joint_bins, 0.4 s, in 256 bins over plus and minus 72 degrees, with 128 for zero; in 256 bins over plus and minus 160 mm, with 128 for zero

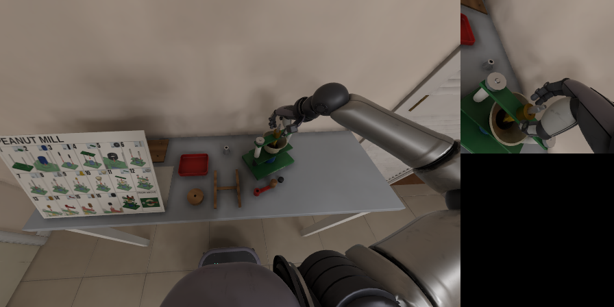R joints 124 72 68 115 -89 -60 21, 490 -197 192, 0 0 -100, 92 40 0, 36, tips 13 15 104, 20 64 105, 6 63 105, -9 34 55. Torso joints 761. Base. Head -4 54. Camera 124 -7 574, 59 -4 -81, -7 -100 0

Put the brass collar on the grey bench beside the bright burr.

128 128 128 128 128 128 128 114 128 128 128 128 128 128 128 128 128 128 128 128 128 128 128 128 128 128
